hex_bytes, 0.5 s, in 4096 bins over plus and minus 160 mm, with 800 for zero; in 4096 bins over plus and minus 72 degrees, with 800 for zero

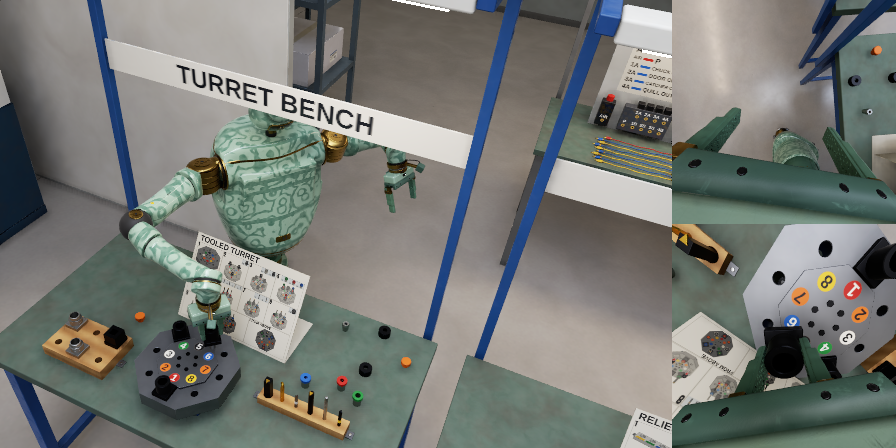R -272 1321 1107, -1 100 1, -89 0 -47, 41. L 316 1181 1614, 25 94 -21, -67 1 -74, 110. Base. Camera 1511, 4 63 78, 100 -7 0

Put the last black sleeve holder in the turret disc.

8A66E091E7F97FF7AEB7A800800800800800800000800800800
